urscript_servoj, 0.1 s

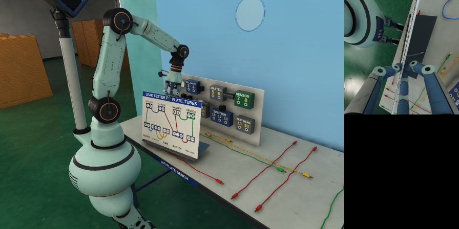R joints 7 10 111 1 73 4, 347 -38 314, -31 5 -95, 93 -19 -31, 0, tips 0 -5 146, 9 6 143, 0 8 144. Torso joints 318. Base. Camera -376 -929 738, 58 71 -41, 75 -66 -7
servoj([0.1233, 0.1771, 1.9302, 0.0239, 1.2790, 0.0629])
rq_move(255)
set_thumb([0.000, -0.005, 0.146])
set_index([0.009, 0.006, 0.143])
set_middle([0.000, 0.008, 0.144])
set_torso([0.318])
set_base([0.000, 0.000, 0.0000])

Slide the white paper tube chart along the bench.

servoj([0.0331, 0.1388, 1.9756, 0.0518, 1.2740, 0.1408])
rq_move(165)
set_thumb([0.000, 0.031, 0.115])
set_index([-0.025, -0.015, 0.106])
set_middle([0.033, -0.020, 0.099])
set_base([0.000, 0.000, -0.0003])
